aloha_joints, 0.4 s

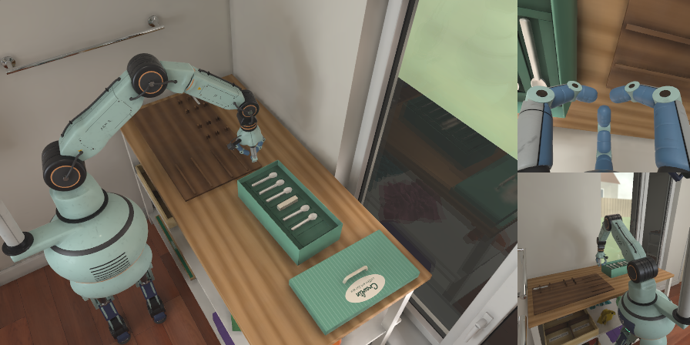R joints 98 49 80 11 48 -87, -99 -613 111, 0 -7 -100, 95 -31 2, 19, tips 0 -18 133, 15 9 133, -15 9 132. Torso joints 281. Base. Camera -1107 -31 1274, 58 -35 -73, -52 -85 0
[1.703, 0.864, 1.393, 0.191, 0.841, -1.511, 0.13, 0.000, -0.018, 0.133, 0.015, 0.009, 0.133, -0.015, 0.009, 0.132, 0.281, 0.000, 0.000, 0.000]

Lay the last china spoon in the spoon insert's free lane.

[1.514, 0.821, 1.478, 0.202, 0.708, -1.064, 0.13, 0.000, -0.017, 0.133, 0.014, 0.009, 0.133, -0.014, 0.009, 0.132, 0.281, 0.000, 0.000, 0.000]
